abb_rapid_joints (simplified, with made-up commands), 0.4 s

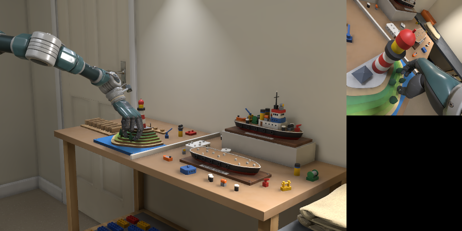R joints 38 87 -65 85 51 -69 102, 382 -638 853, -5 3 -100, 1 -100 -3, 35, tips 15 22 125, 24 71 125, 6 72 126, -10 40 65, -21 39 58. Torso joints 722. Base. Camera -860 -1632 1279, 82 53 -21, 54 -84 0
MoveAbsJ [38.0,86.8,-64.6,85.0,51.2,-69.2,102.2], v10, fine, tool0;
g_MoveTo 34.8;
Set_thumb [14.6,21.9,124.7];
Set_index [24.2,71.1,125.2];
Set_middle [6.5,72.3,125.6];
Set_ring [-9.6,40.1,64.7];
Set_little [-21.2,39.0,58.4];
Set_torso [722.3];
Set_base [0.0,0.0,0.0];

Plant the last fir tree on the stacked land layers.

MoveAbsJ [38.5,87.4,-64.1,85.8,51.6,-70.1,101.8], v20, fine, tool0;
g_MoveTo 35.2;
Set_thumb [14.6,21.2,124.7];
Set_index [24.2,71.2,125.2];
Set_middle [6.7,72.1,125.6];
Set_ring [-9.6,40.0,66.3];
Set_little [-20.8,39.2,58.5];
Set_base [0.0,-0.2,0.0];
